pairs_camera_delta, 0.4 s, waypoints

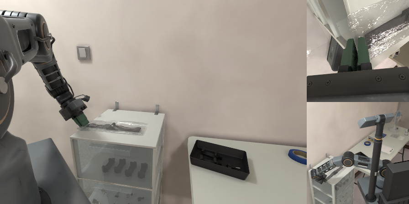R -315 96 699, 54 83 15, 82 -48 -30, 6. Camera 429, 2 -96 -28

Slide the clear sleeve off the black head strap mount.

position x=+0 y=+3 z=+1 rotation rx=-0.2 ry=-0.4 rz=+0.7 grip=-3
